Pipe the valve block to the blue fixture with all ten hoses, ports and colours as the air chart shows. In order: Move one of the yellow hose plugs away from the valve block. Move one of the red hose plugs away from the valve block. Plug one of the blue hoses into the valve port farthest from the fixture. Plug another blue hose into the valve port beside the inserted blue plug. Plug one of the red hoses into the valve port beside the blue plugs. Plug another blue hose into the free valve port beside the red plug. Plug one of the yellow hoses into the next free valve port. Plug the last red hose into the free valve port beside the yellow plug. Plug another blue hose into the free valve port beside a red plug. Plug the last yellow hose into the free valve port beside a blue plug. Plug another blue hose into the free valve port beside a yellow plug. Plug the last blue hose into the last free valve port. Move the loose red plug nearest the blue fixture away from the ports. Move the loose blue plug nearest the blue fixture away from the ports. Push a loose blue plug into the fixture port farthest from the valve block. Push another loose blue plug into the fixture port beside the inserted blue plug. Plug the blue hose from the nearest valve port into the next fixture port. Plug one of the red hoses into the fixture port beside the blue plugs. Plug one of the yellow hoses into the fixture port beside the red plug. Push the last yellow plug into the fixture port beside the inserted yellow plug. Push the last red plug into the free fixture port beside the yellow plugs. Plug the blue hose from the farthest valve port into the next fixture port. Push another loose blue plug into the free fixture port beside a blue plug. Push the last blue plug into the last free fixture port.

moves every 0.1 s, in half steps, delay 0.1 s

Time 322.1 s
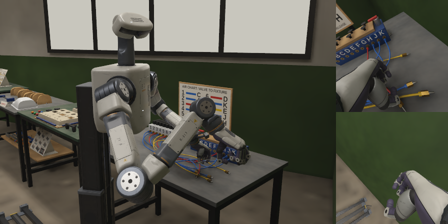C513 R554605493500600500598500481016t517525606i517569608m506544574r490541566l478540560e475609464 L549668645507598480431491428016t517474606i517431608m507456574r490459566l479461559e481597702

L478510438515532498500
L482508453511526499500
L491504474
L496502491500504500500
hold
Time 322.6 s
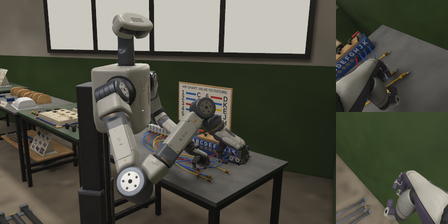C513 R554605493500600500598500481016t517525606i517569608m506544574r490541566l478540560e475609464 L544670630506599491415500448016t517474606i517431608m507456574r490459566l479461559e481607695

L500500500500500500500
L499500502
L502504501
L518518497e511508491
L533532493e518518480
L542542491500498500500e518526472
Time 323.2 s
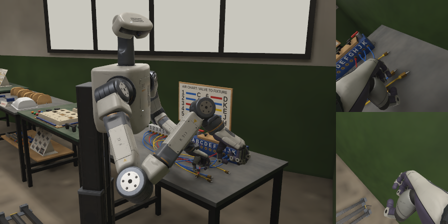C513 R554605493500600500598500481016t517525606i517569608m506544574r490541566l478540560e475609464 L545672630506599491415500448016t517474606i517431608m507456574r490459566l479461559e482608694

L540544491
L527540493500498500500
L513534498
L504530501
L500526500t501496500i501505500
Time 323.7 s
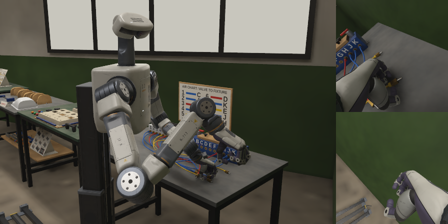C513 R554605493500600500598500481016t517525606i517569608m506544574r490541566l478540560e475609464 L553683628505599491415500447016t517474606i517431608m507456574r490459566l479461559e485614687

L498516499
L498506499t500496500
Li500504501
Lt500498501i500504501
Lt500498501i500504501
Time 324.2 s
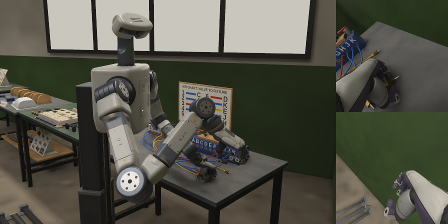C513 R554605493500600500598500481016t517525606i517569608m506544574r490541566l478540560e475609464 L553686628506599491415500447010t517471606i518436607m507456574r490459566l479461559e484615686

Lt500497500i500505500
Lt500496500i500505500
Lt500501500i500501500
Lt501490496i502509495m500500499r500500498l500499499
Lt503480489i504518488m500500497r500500497l501500497
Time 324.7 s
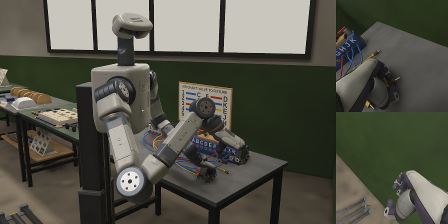C513 R554605493500600500598500481016t517525606i517569608m506544574r490541566l478540560e475609464 L553685628506599491415500447006t517469606i518440608m507456574r490459566l479461559e484615686

Lt504473484i506523483
Li505521485m500500497r500500497l501500497
Lt504475485i505522485m500500497r500500497l501500497
Lm500500497
Lm500500497r500500497l500500498
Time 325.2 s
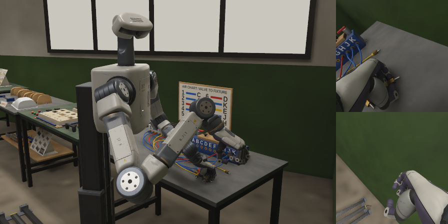C513 R554605493500600500598500481016t517525606i517569608m506544574r490541566l478540560e475609464 L553686628506599491415500447001t518465605i519443606m507456570r490459562l479461555e484615686

Lm500500497l500500498
L501504502
Lt503476483i505523484m500500497r500499497l500499498
L501500502
L501486502
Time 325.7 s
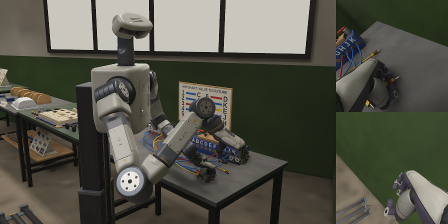C513 R554605493500600500598500481016t517525606i517569608m506544574r490541566l478540560e475609464 L553686628506599491415500447001t518465605i519442606m507456566r490459559l479461553e484615686

L501470502498496499500m500499498r499499499l500499499
L500454500496484501500
L499446502491472502500e504498501
L501444511487460502500t504476483r500499499l500499500
L503450528485452502500
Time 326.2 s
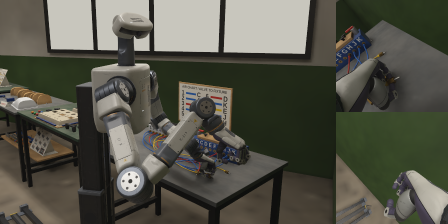C513 R554605493500600500598500481016t517525606i517569608m506544574r490541566l478540560e475609464 L553677628506599488422497438001t517465605i519442606m507455563r490458557l478459551e485614687

L503470555482448503500
L506490581482446503500
L505500593482444503500e475476528
L505502593482444503500
L507502593482446503500
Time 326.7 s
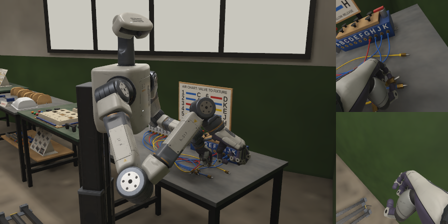C513 R554605493500600500598500481016t517525606i517569608m506544574r490541566l478540560e475609464 L554670644513596476460483410001t517465606i519442606m507455563r490457556l478458551e479611691

L507504593482446503500
L507504593482446503500e479486515
L506502595482444503500e482488512
L506502595482444503500e484494506
L505502593482444503500e487500501
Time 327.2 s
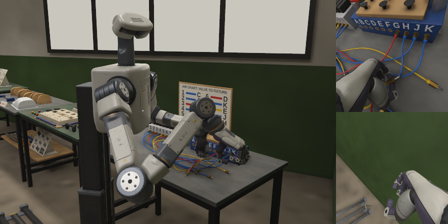C513 R554605493500600500598500481016t517525606i517569608m506544574r490541566l478540560e475609464 L557671669524592469508467406001t518465606i519442606m507455563r490457556l478458551e473607695

L505502591482446503500e494502498
L505502591482446503500e501504496
L506504587485448502500e507506496
L510508582485452502500
L522520569489470501500
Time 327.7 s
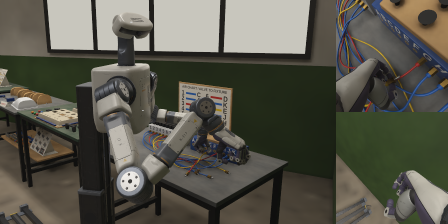C513 R554605493500600500598500481016t517525606i517569608m506544574r490541566l478540560e475609464 L559671693538588470553453429001t518465606i519442606m507455563r490457556l478458551e472608695

L532528555496486501500
L538524542
L534514533502502501500
L520506518
hold
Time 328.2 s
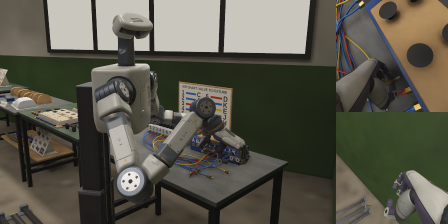C513 R554605493500600500598500481016t517525606i517569608m506544574r490541566l478540560e475609464 L567677707541586471562450440001t518465606i519442606m507455563r490457556l478458551e482609693

L500498500500500500500
hold
L500500500
hold
Lt504475482i505523485
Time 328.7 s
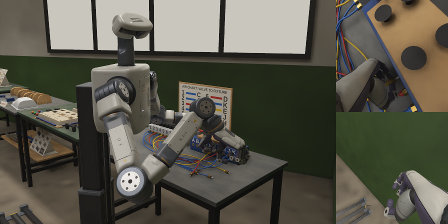C513 R554605493500600500598500481016t517525606i517569608m506544574r490541566l478540560e475609464 L567677708541587471562450439001t518465606i519442606m507455563r490457556l478458551e483609693

hold
hold
L504500501498498501500
L506500502495498503500
L507500504497500503500
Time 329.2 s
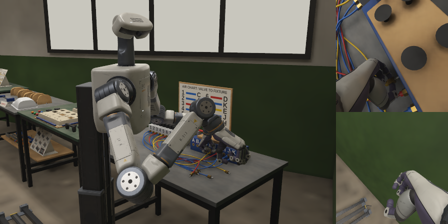C513 R554605493500600500598500481016t517525606i517569608m506544574r490541566l478540560e475609464 L568677708541586471563450440001t518465606i519442607m507455563r490457556l478458551e483609693

L507500506
L508500509
L508500509
L510500509499498502500
L509500507498496501500
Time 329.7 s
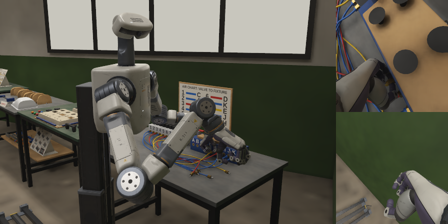C513 R554605493500600500598500481016t517525606i517569608m506544574r490541566l478540560e475609464 L569677709539587469563450441001t517465606i519442607m507455563r490457556l478458551e487608692

hold
hold
L510500509486496484500
L513498512469492468500
L513496514459492461500
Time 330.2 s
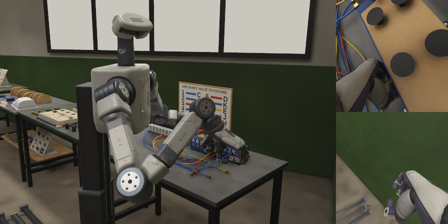C513 R554605492500600500598500481016t517525606i517569608m506544574r490541566l478540560e475609464 L571677710543584466563446445001t517465606i518442607m507455563r490457556l478458551e487609692

L511496513463492469500
L514498510502492509500
L516498511536494541500
L516496511507496512500
L513494514467498470500e481502503
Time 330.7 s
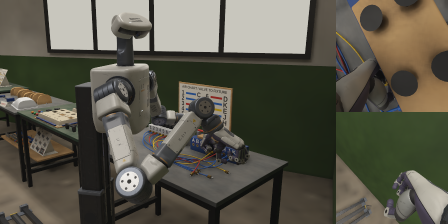C513 R553605492500600500598500481016t517525606i517569608m506544574r490541566l478540560e475609464 L572677711549579462565438455000t514464605i518442607m507455563r490457556l478458551e488609691

L509496513493500490500t509477484i506524482e496492507
L509496513535504529500
L511498512515506506500
L511500512472504465500
L507500512467502462500
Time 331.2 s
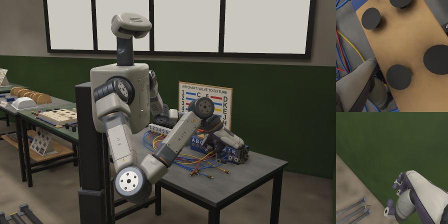C513 R553605492500600500598500481016t517525606i517569608m506544574r490541566l478540560e475609464 L573677711549578462564438454000t515463604i518441608m507455563r490457556l478458551e488608692

Lt508478486
L506500510
L508500509501500498500
hold
hold
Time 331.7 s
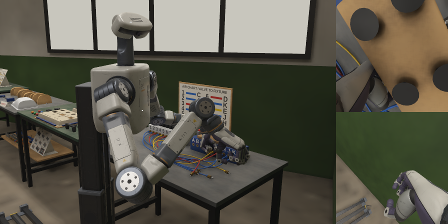C513 R554605492500600500598500481016t517525606i517569608m506544574r490541566l478540560e475609464 L574676711561563451551422464000t515463604i518441608m507455563r490457556l478458551e483610691

L500500506503504497500
L496500501504506495500
L492500498503504497500
L491500495503504497500i506524481
hold
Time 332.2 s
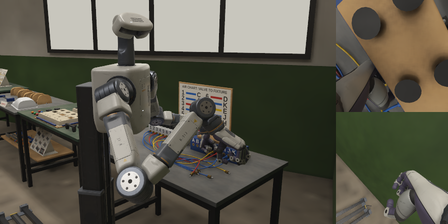C513 R554605493500600500598500481016t517525606i517569608m506544574r490541566l478540560e475609464 L573676711561562451548422461000t518464604i518442608m507455563r490457556l478458551e481610691

hold
L492502498
hold
L494502498499498502500
L499502502500498506500t504478487i506524480
L504502507505496512500
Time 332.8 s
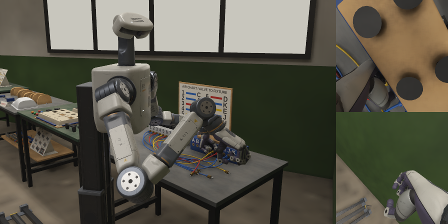C513 R554605493500600500598500481016t517525606i517569608m506544574r490541566l478540560e475609464 L573676711561562451547422459000t519464604i518442608m507455563r490457556l478458551e480610691

L506502510512496518500
L507500510517496519500
L502500507515500513500
L498500501512504503500t505483491i505520486
Lt502494498i502508496
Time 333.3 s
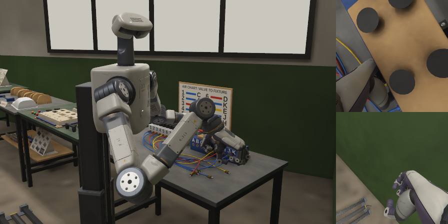C513 R554605492500600500598500481016t517525606i517569608m506544574r490541566l478540560e475609464 L573676711553574459557433453000t517464604i518442608m507455563r490457556l478458551e485609692

Lt500501500i500499500
Lt500503500i500497500
Lt500505500i499496499
Lt499511502i498490499m500501505r500500503l500502504
Lt499512503i499491499m500501506r500501504l500501503
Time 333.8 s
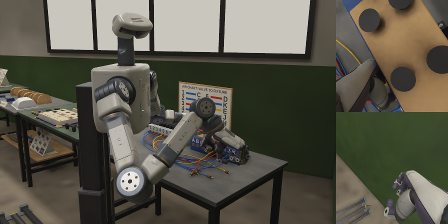C513 R554605493500600500598500481016t517525606i517569608m506544574r490541566l478540560e475609464 L573676711553575460556434450006t518468605i518439608m507455563r490457556l478458551e484609693

Lt499505501i499495499m500500506r500502507l501502506
Li500499500m499500506r500501504
L498498499t500497499i500501500m499500505r500499504l500500503
L496496501m500501504r500500502l500500502
L482482503502502501500r500500502l500500502
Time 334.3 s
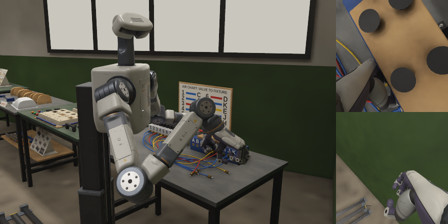C513 R554605493500600500598500481016t517525606i517569608m506544574r490541566l478540560e475609464 L573676712553575460556434451017t517476606i517431608m506456572r490459563l479461557e483609693

L470468504504506501500m500500501
L467462491509520498500r500501501
L474466476513532498500r500501501
L480468467519542497500e462474525
L484470460522550496500e464470525
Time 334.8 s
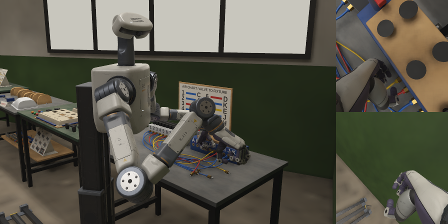C513 R554605493500600500598500481016t517525606i517569608m506544574r490541566l478540560e475609464 L566669710548577458548437439016t517475606i517431608m506456574r490459565l478461559e474605697

L488474453524554496500r500500501
L495480453524552496500
L504490449522552496500
L513498448522552496500
L520504445524552496500
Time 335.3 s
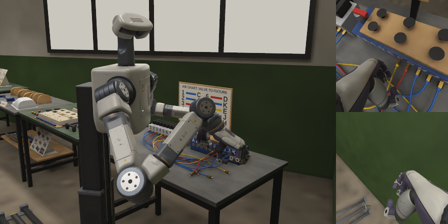C513 R554605493500600500598500481016t517525606i517569608m506544574r490541566l478540560e475609464 L563663698530585457510453413016t517475606i517431608m506456574r490460566l478461559e468599702

L525508443524550494500e525490507
L527512441524552494500
L527512441524552496500
L527510441522552496500
L525512441524552496500
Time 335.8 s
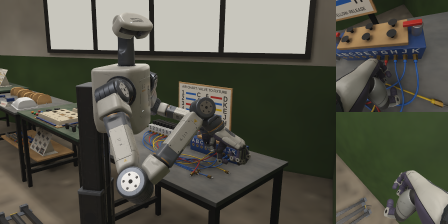C513 R554605493500600500598500481016t517525606i517569608m506544574r490541566l478540560e475609464 L569666683515593467465474410016t517475606i517431608m506456574r490460566l478461559e475597703

L525512441524550496500
L525512441522550496500
L522510444520548495500
L518510451520542495500
L515508461516534496500
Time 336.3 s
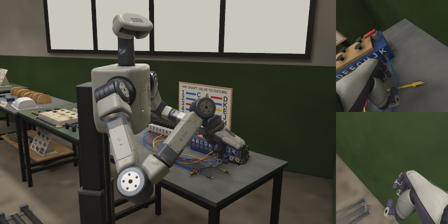C513 R554605493500600500598500481016t517525606i517569608m506544574r490541566l478540560e475609464 L575669668506598483426493433016t517475606i517431608m506456574r490460566l478461559e483601699

L513506470511526497500
L507504483507514498500
L502502494
hold
L499500502498500499500
